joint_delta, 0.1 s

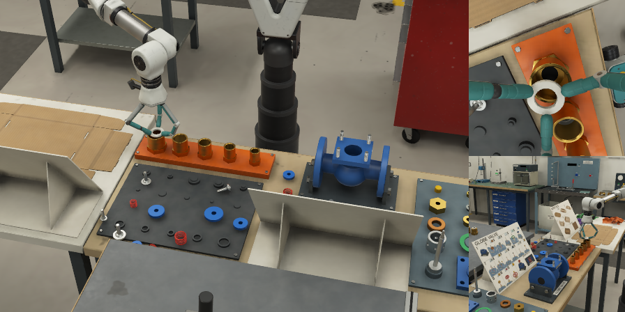R joints 68 74 -90 134 69 -79 -67, 402 -304 63, 0 0 -100, -64 77 0, 37, tips 0 -24 165, 22 13 167, -22 12 167. Torso joints 388. Base. Camera 2012 363 1445, -74 -19 -65, -24 97 -2

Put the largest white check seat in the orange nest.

R491516496507492508494485t500508496i488494494m511494494 B500500500
